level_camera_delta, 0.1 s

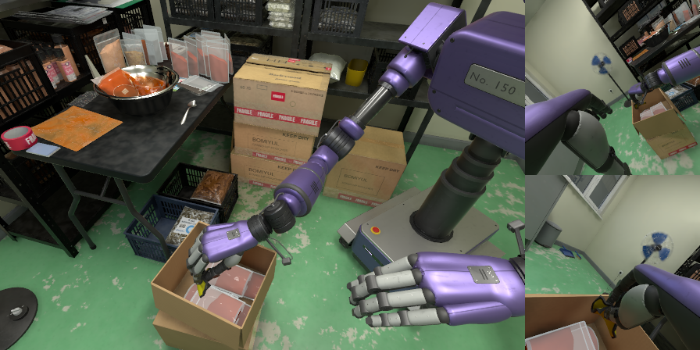R -167 910 462, -42 90 -14, -85 -44 -28, 0, tips 28 76 217, 36 105 219, 7 99 218, -22 98 213, -48 102 191. L 327 640 274, -34 94 3, 94 34 -8, 168, tips 26 19 216, 37 -182 218, 7 -183 219, -22 -184 213, -49 -181 180. Camera 1402, 2 68 74, 100 -3 0

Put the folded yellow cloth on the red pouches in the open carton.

R504533496499500502500t500510496i500495499m500497499 L500500500t500500500
